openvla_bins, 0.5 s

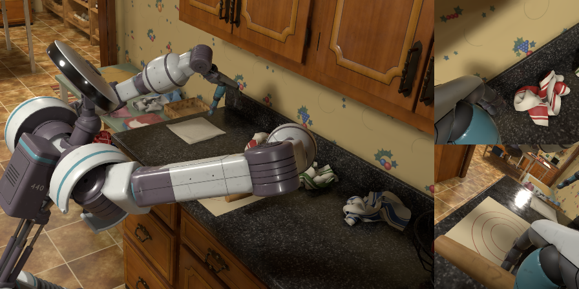R 140 142 1774, -6 88 47, -59 -41 70, 32, tips 21 32 153, 30 84 154, 6 83 154. L 33 -147 2061, -6 88 47, -79 25 -56, 119, tips 22 14 152, 30 -130 154, 6 -130 154. Base. Camera 1957, 6 -88 -47

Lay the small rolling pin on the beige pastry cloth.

89 111 180 127 129 129 36 128 128 128 128 128 128 128 128 128 128 128 128 128 128 128 255 128 128 128 128 128 128 128 128 128 128 128 128
